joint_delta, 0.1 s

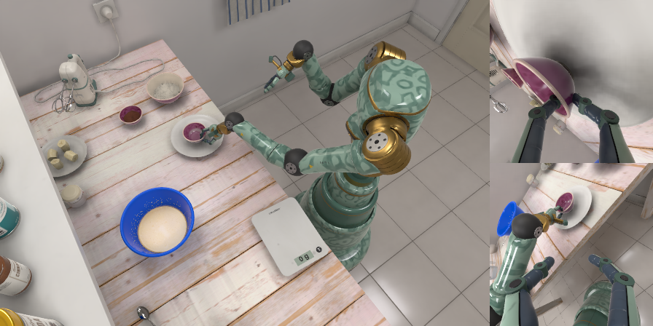R joints 24 13 2 134 41 -105 122, 395 -123 184, 59 45 -67, 10 -86 -50, 36, tips 0 -24 96, 0 23 97. L joints 50 -3 -33 55 -5 -59 1, 597 32 36, 70 4 -71, -61 56 -56, 0, tips 0 5 95, 0 -5 97. Torso joints 365. Camera 307 690 1049, 10 -50 -86, -98 -20 0

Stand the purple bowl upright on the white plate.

R500500500500500500500501t500501500i500500500 L500500500500500499500506t500503499i500494500
